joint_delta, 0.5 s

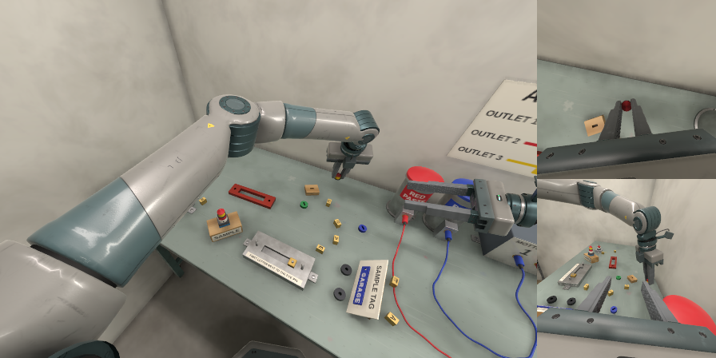R joints 6 66 -1 113 -55 54 -58, 537 -311 1034, 37 88 -30, 92 -39 0, 69. L joints 92 -10 -104 60 -100 70 74, 725 -171 915, 33 -3 -94, -1 -100 3, 21. Torso joints 706. Base. Head 8 44. Camera 137 8 1435, 71 10 -70, 14 -99 0

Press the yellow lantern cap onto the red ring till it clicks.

R500499499500499499500500 L535550619521670565544480 B500500500 E501500
